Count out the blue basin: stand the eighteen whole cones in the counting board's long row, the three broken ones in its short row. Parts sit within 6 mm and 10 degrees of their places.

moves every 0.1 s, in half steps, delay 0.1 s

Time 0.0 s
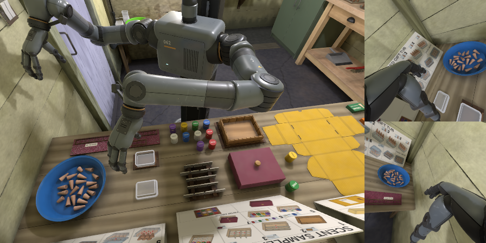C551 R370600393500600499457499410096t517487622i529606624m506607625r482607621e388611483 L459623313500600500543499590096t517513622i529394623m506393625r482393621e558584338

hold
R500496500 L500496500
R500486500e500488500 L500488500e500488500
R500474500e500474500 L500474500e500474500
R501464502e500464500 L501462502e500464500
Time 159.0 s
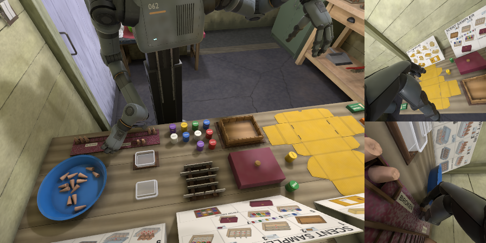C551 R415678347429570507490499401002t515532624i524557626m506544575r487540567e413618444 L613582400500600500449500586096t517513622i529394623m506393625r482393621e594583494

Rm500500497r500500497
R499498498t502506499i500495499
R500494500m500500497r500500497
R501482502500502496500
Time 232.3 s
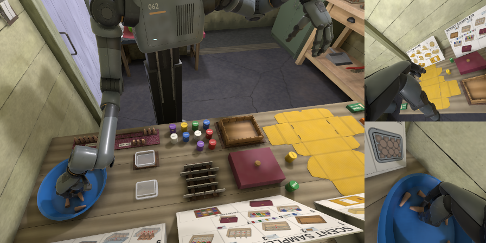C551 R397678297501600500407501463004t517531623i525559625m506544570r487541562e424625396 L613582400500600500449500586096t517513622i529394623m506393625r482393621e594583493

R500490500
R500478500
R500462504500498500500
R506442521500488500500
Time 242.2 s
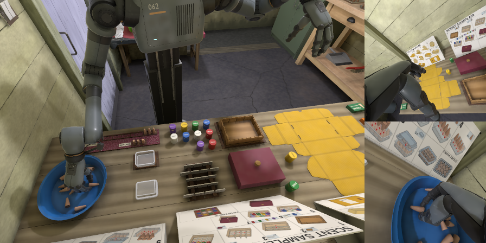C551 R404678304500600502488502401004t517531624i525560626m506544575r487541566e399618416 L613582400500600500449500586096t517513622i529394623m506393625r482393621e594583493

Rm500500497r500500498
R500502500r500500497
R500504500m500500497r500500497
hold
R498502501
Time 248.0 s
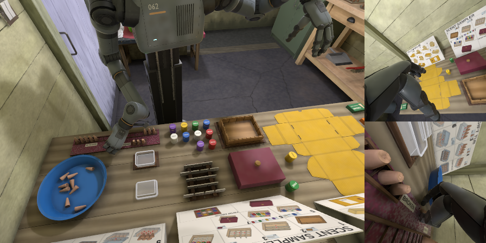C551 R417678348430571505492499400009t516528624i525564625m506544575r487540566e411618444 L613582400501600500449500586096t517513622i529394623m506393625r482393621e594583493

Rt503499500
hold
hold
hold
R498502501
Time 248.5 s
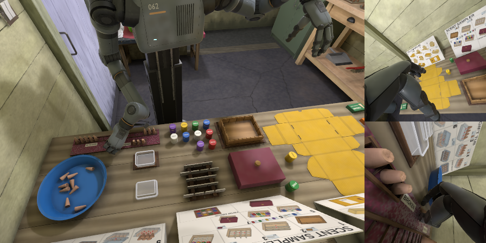C551 R417678348429570505492499400008t516529623i525564625m506544575r487540566e411618444 L613582400500600500449500586096t517513622i529394623m506393625r482393621e594583493

R490498502500504500500
R482494503500506500500
R484496502
R494498500500502500500t499500500
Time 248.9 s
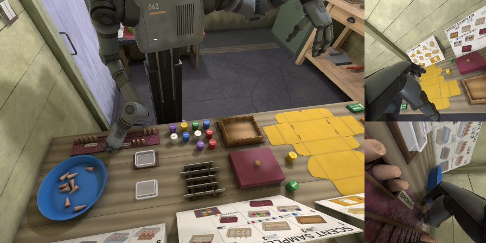C551 R414677348429570507489499401009t518528624i525564625m506544575r487540566e411618444 L613582400500600500449500586096t517513622i529394623m506393625r482393621e594583493

hold
hold
Rt499500500
hold
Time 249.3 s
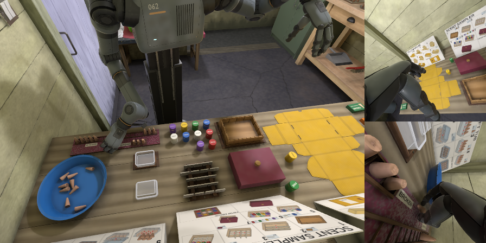C551 R414677348429570508489499401009t518528624i525564625m506544575r487540566e411617444 L613582400500600500449500586096t517513622i529394623m506393625r482393621e594583493

hold
R499506498
R501510497
R501510497497498499500
R498498501500500500500
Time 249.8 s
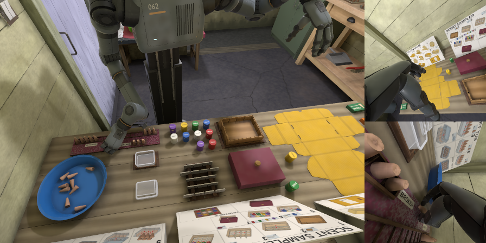C551 R414678348429570508489499401009t516528624i525564625m506544575r487540566e411618444 L613582400500600500449500586096t517513622i529394623m506393625r482393621e594583493

hold
hold
hold
hold
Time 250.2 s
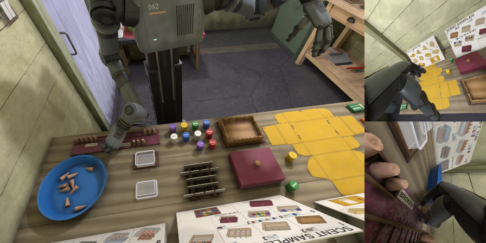C551 R414678348429570508489500401009t517528624i525564625m506544575r487540566e411618444 L613582400500600500449500586096t517513622i529394623m506393625r482393621e594583493

hold
R503500497497498499500t500504500i500497500
R505500492t500506500i499496500
Ri499496500
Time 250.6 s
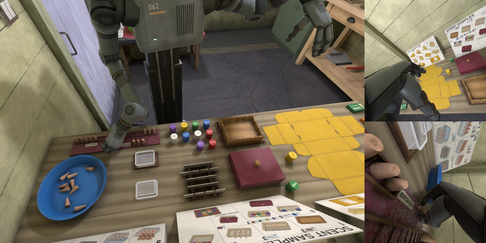C551 R414678348429570507489499401008t517529624i525564625m506544575r487540566e411618444 L613582400500600500449500586096t517513622i529394623m506393625r482393621e594583493

Rt500505500i499495500
Rt500505500i499495500
Rt501501500i500497500
Rt501504499i500497499m500500499r500500499
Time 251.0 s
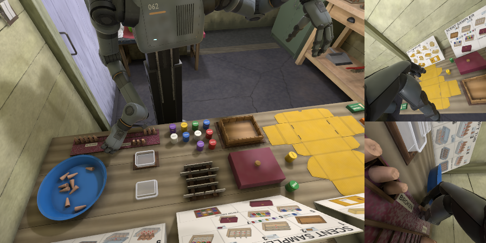C551 R415678347429571506490498401001t516534624i525559625m506544575r487540566e411618444 L613582400500600500449500586096t517513622i529394623m506393625r482393621e594583493

R500496500i500497498m500500497r500501498
R500492500t501507498i500495498r500500497
R500480500m500500497r500500497
R501466502501500497500
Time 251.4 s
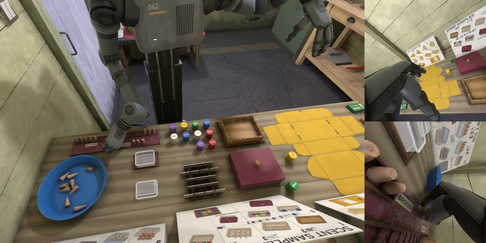C551 R415677347429571506490498401000t516534624i525559625m506544572r487541564e411618444 L613582400500600500449500586096t517513622i529394623m506393625r482393621e594583493

R512450508499502481500
R524444519499506464500
R535456530497508448500e496472546
R541478534497510435500e482462549
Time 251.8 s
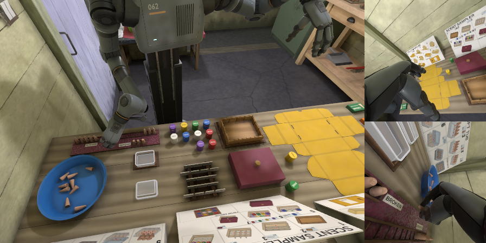C551 R418667349440580507487500401000t516535624i525559625m506544571r487540562e412615449 L613582400500600500449500586096t517513622i529394623m506393625r482393621e594583493

R544492537496508429500e479454551
R546498536498506428500e485450555
R546500536498504428500e488448554
R546502536498504428500e482444548
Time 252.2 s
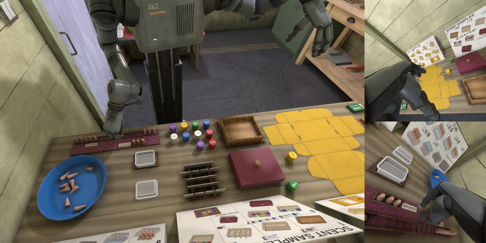C551 R429665357488599508483506402000t516535624i525559625m506544571r487540562e408606461 L613582400500600500449500586096t517513622i529394623m506393625r482393621e594583493

R548508537498502428500e467442536
R548516535496500429500
R542528531497498435500
R534536528498498445500
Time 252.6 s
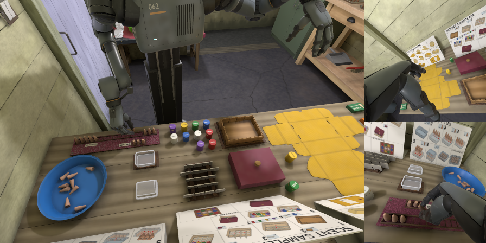C551 R442667365541591505486512402000t516535624i525559625m506544571r487540562e402594468 L613582400500600500449500586096t517513622i529394623m506393625r482393621e594583493

R520536518500498466500
R507532508501498487500
R503520501
R502508499500500500500
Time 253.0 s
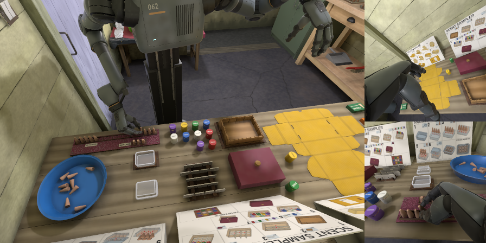C551 R447673369564576505491515402000t516535624i525559625m506544571r487540562e392590463 L612582400501600500449500586096t517513622i529394623m506393625r482393621e594583493

hold
hold
R498500501
hold
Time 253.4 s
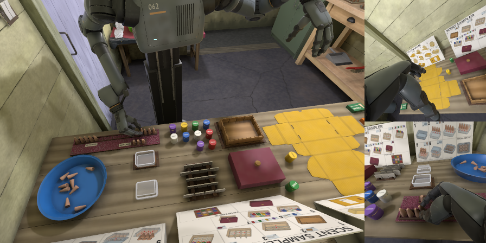C551 R448674368564576505491515402000t516535624i525559625m506544571r487540562e392591463 L613582400500600500449500586096t517513622i529394623m506393625r482393621e594583493

hold
R499504503504500499500
R500510504506500500500
R499512503
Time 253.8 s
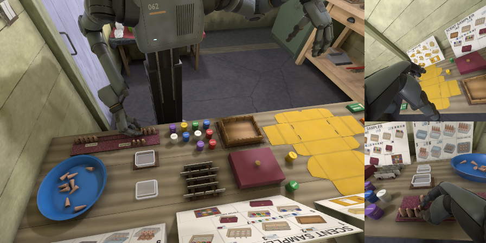C551 R448674369565576506491516402000t516535624i525559625m506544571r487540562e391590463 L613582400500600500449500586096t517513622i529394623m506393625r482393621e594583493

R500512500
R500508500
hold
R500502500
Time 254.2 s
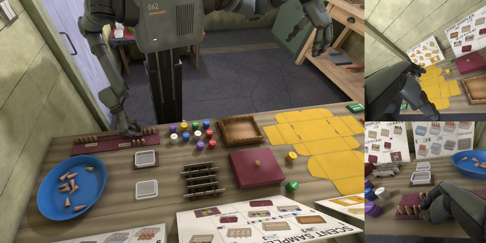C551 R447676369565576507491517402000t516535624i525559625m506544571r487540562e391591462 L613582400500600500449500586096t517513622i529394623m506393625r482393621e594583493

hold
Rt501503499i500496499m500500499
Rt500501500i500499500
Rt500499500i500501500m500500501
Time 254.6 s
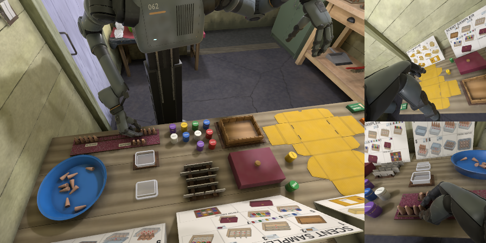C551 R447677369564576507491517402000t516535624i525559625m506544571r487540562e391591462 L613582400500600500449500586096t517513622i529394623m506393625r482393621e594583493

Rt500499500i500501500m500500501
Rt500498500i500502500
Rt500498500i500503500
Rt500495500i500505500r500500501
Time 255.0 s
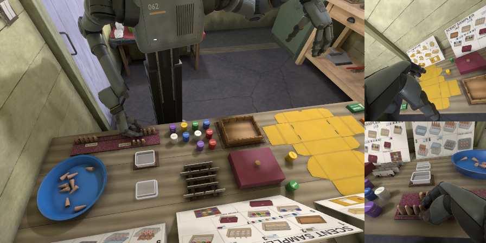C551 R447677369564576507491517402002t516533624i525560625m506544571r487540562e391592462 L613582400500600500449500586096t517513622i529394623m506393625r482393621e594583493

Ri500503500m500500502r500500502
Rm500500503r500500503
Rt501499500m500500503r500500503
hold
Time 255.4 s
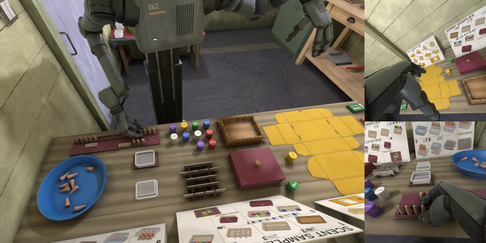C551 R447677369564576507491517402009t516529624i525564625m506544573r487540565e391592462 L613582400500600500449500586096t517513622i529394623m506393625r482393621e594583493

Rm500500501
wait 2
R500484500
R500468500
R498462501
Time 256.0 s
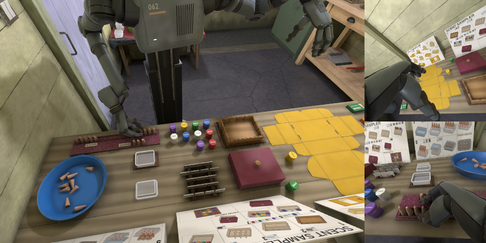C551 R447674369565576507491517402009t517529624i525564625m506544575r487540566e391591462 L613582400500600500449500586096t517513622i529394623m506393625r482393621e594583493

R496460495501502502500
R480456469501512508500
R459456443499524515500
R443468419499534520500
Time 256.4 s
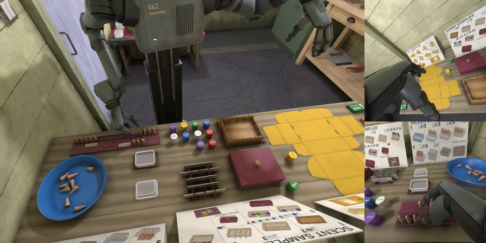C551 R444665364562579504484517403009t517529624i525564625m506544575r487540566e393589465 L613582400501600500449500586096t517513622i529394623m506393625r482393621e594583493

R434482405502540523500
R431490398505542526500
R431496396508542527500e533584423
R432500393508544527500e507574401
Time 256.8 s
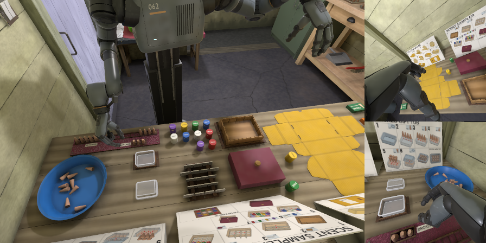C551 R430661344546588490454514412009t517529624i525564625m506544575r487540566e407605461 L613582400500600500449500586096t517513622i529394623m506393625r482393621e594583493

R432498393509544524500
R431498391511542524500
R433498391514542525500e531556362
R435500390516542524500e527538351
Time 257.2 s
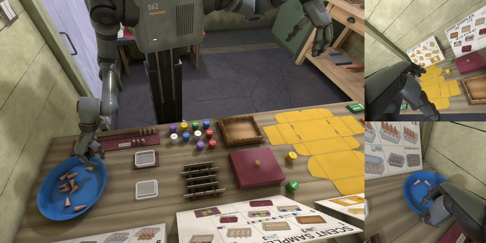C551 R413661321526596486427510433009t517529624i525564625m506544575r487540566e409620438 L613582400501600500449500586096t517513622i529394623m506393625r482393621e594583493

R435504390517542521500
R432512389518540519500
R435520392520540518500
R444532408516534515500
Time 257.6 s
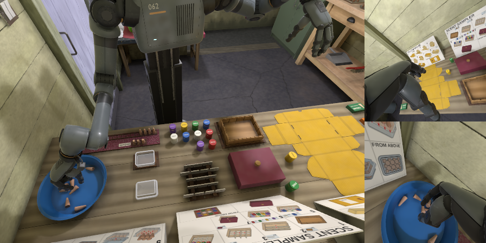C551 R398663297508599494409505460009t517529624i525564625m506544575r487540566e414624405 L613582400500600500449500586096t517513622i529394623m506393625r482393621e594583493

R459540430511524511500
R477538462507514506500
R491528486
R497516497
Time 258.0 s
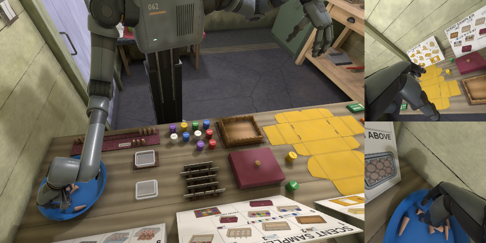C551 R390671285502600501403502475009t517529624i525564625m506544575r487540566e418619382 L613582399500600500449500586096t517513622i529394623m506393625r482393621e594583493

hold
hold
R500500500
hold
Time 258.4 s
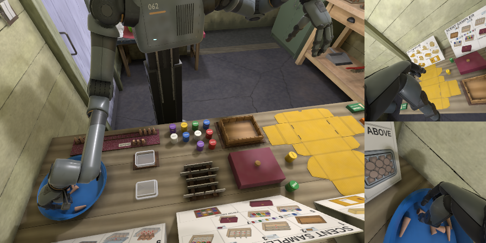C551 R390673285502600501403502475009t517529624i525564625m506544575r487540566e418619382 L613582400500600500449500586096t517513622i529394623m506393625r482393621e594583493

hold
hold
R499508498
R499522496501500502500
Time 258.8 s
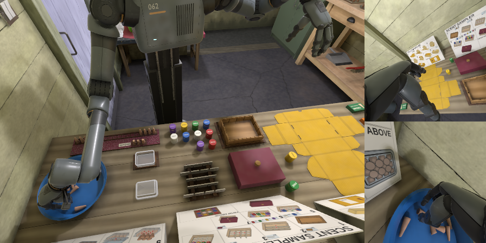C551 R390673285502600501403502475009t517529624i525564625m506544575r487540566e418619382 L613582400500600500449500586096t517513622i529394623m506393625r482393621e594583493

R499526498
R500522500
R500514500
hold
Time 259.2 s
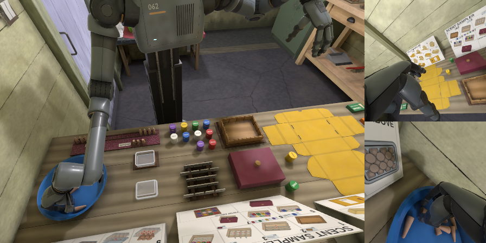C551 R390678285501600501403501475009t517529624i525564625m506544575r487540566e419619381 L613582400500600500449500586096t517513622i529394623m506393625r482393621e594583493

hold
hold
Rt500503500i500496500
Rt500506500i500494500
hold
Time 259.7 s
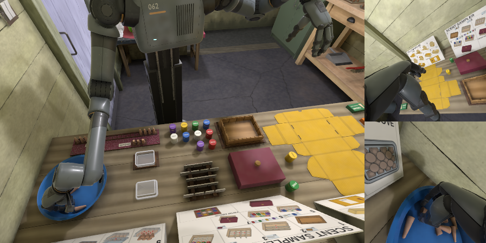C551 R390678285501600501403501475008t517529624i525564625m506544575r487540566e419618381 L613582400500600500449500586096t517513622i529394623m506393625r482393621e594583493

Rt500501499i500497499
Rt501503499i500495498m500500499r500500499
Rm500500497r500500498
R500502500t501506499r500500497
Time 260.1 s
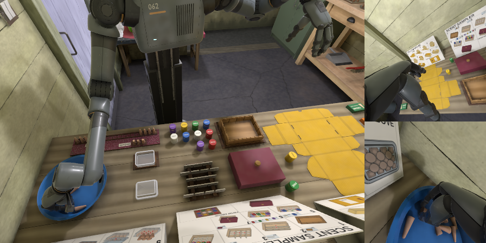C551 R390678285501600501403501475005t517531624i525561625m506544574r487540566e419619381 L613582400500600500449500586096t517513622i529394623m506393625r482393621e594583493

Rt501505499m500500497
R500502500
R500504500
Rt501505499m500500499r500501499
R500502500
R500502500500500500500
hold
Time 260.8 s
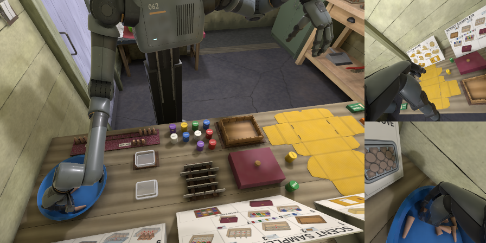C551 R390678285501600501403501475004t516531624i525560625m506544570r487541562e419618381 L613582400500600500449500586096t517513622i529394623m506393625r482393621e594583493

hold
R500496500
R500490500
R500476500
R500462504500498500500
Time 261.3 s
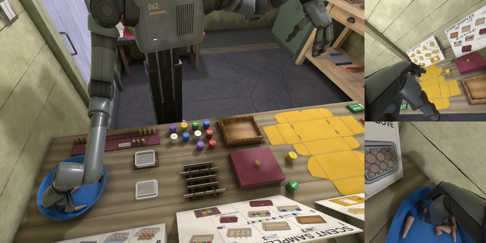C551 R390677285501600501403501475004t516531624i525560625m506544570r487541562e419619381 L613582400500600500449500586096t517513622i529394623m506393625r482393621e594583493

R507444523500488500500
R517436545500476500500
R531450580500458500500
R541472608500444500500e460520643
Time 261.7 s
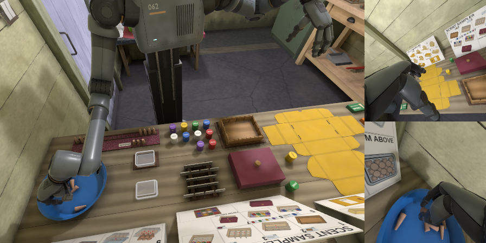C551 R392666290500600501406501466004t516531624i525560625m506544570r487541562e416621389 L613582399500600500449500586096t517513622i529394623m506393625r482393621e594583493

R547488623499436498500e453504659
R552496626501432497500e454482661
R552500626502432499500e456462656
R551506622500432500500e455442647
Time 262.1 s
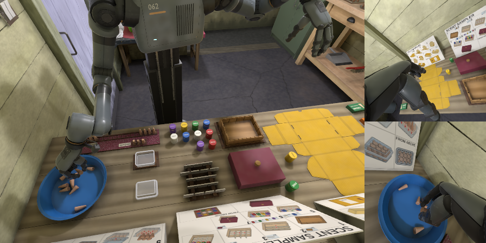C551 R402662315500600501431501428004t516531624i525560625m506544570r487541562e407622422 L613582400500600500449500586096t517513622i529394623m506393625r482393621e594583493

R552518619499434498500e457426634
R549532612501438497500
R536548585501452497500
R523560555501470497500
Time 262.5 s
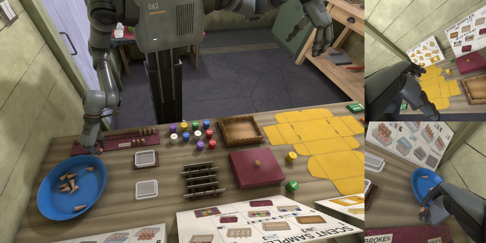C551 R413666340499600501473501404004t516531624i525560625m506544570r487541562e398608450 L613582400500600500449500586096t517513622i529394623m506393625r482393621e594583493

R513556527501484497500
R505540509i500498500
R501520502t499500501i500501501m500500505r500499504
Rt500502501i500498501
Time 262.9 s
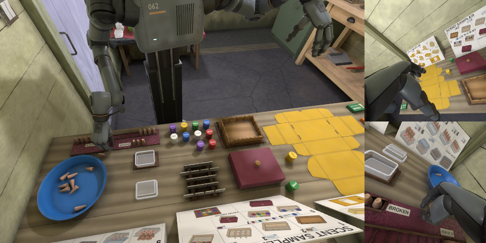C551 R416676348500600501488501401000t517536623i524556624m506544570r487541562e398604455 L613582400500600500449500586096t517513622i529394623m506393625r482393621e594583493

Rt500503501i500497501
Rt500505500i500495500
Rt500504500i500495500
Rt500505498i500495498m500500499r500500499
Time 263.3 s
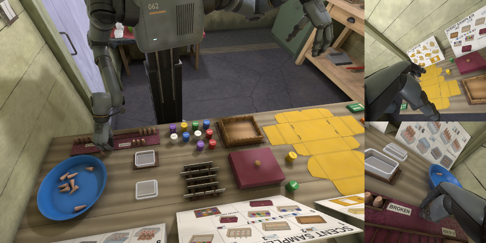C551 R417677348500600501488501401000t517538624i524554625m506544575r487540566e398604455 L613582400500600500449500586096t517513622i529394623m506393625r482393621e594583493

Rm500500498r500500498
Rt500501499i500500499r500500499
Rt500494500i500507500m500500501r500500501
Rt500489501i501511501
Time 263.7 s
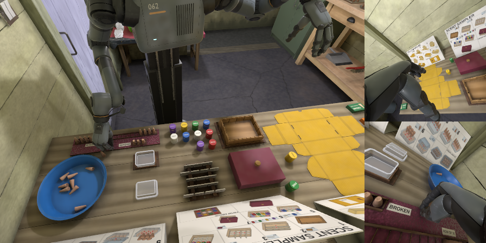C551 R416677348500600501488501401000t517540623i524552624m506544573r487540565e398604455 L613582400500600500449500586096t517513622i529394623m506393625r482393621e594583493

Rt500489500i501511500
Rt500493500r500500501
Ri500503500
hold
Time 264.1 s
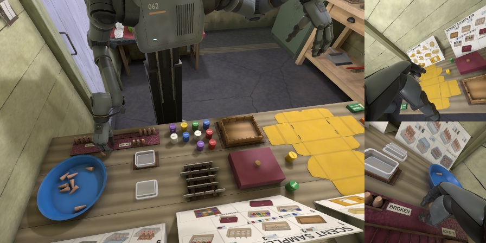C551 R416677348500600501488501401007t517530623i525563625m506544575r487540566e398604455 L613582400500600500449500586096t517513622i529394623m506393625r482393621e594583493

hold
hold
R499484498499496503500t500501500i500499500
R499468496497488508500
R495472493493470520500
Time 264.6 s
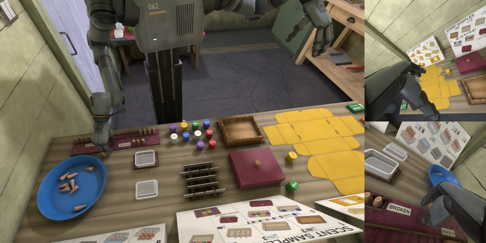C551 R416676348499600501489501401009t517529623i525564625m506544575r487540567e397603455 L613582400500600500449500586096t517513622i529394623m506393625r482393621e594583493

R489484489489454532500
R488494485482444537500
R486500486476440537500
R486504490473442531500
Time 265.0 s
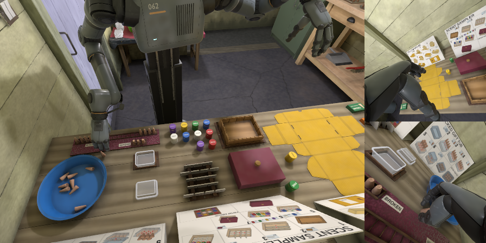C551 R414671345480597489521493402007t517530623i525563625m506544575r487540567e390598453 L613582400500600500449500586096t517513622i529394623m506393625r482393621e594583493

R488506492475450524500
R492510495480466516500
R494512496488480509500
R497508497495490504500
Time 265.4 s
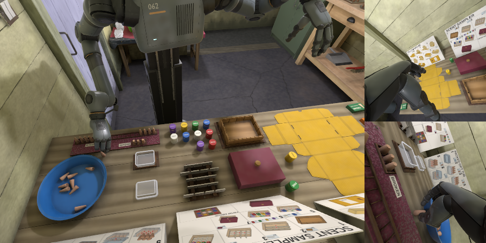C551 R411672343470588463557485419007t517530623i525563625m506544575r487540567e389595455 L613582400500600500449500586096t517513622i529394623m506393625r482393621e594583493

hold
hold
hold
hold
R500502500
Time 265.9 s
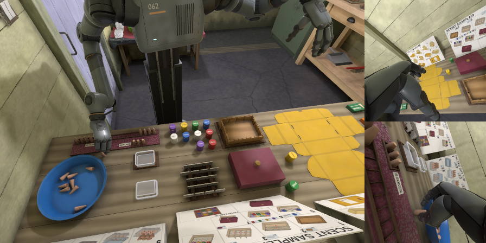C551 R411673342470587460561485422007t517530623i525563625m506544575r487540567e390596455 L613582400500600500449500586096t517513622i529394623m506393625r482393621e594583493

R497508499
R497510497
R497510497
R495510498
